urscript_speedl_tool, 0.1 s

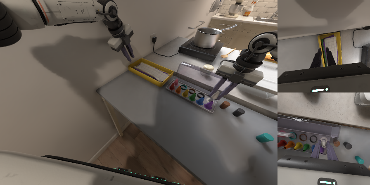R 401 369 312, -1 100 0, 77 1 -64, 24. L -50 284 548, 26 90 35, 59 -43 68, 20. Base. Head 10 48. Camera 425, 0 74 67, 100 0 0

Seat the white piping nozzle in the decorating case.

speedl(in_tool([-0.002, 0.002, 0.028, 0.00, 0.00, 0.00]), a=5) # right
rq_move(212) # right
speedl(in_tool([0.000, 0.000, 0.000, 0.00, 0.00, 0.00]), a=5) # left
rq_move(215) # left
set_base([0.000, 0.000, 0.00])
set_head([0.00, 0.00])
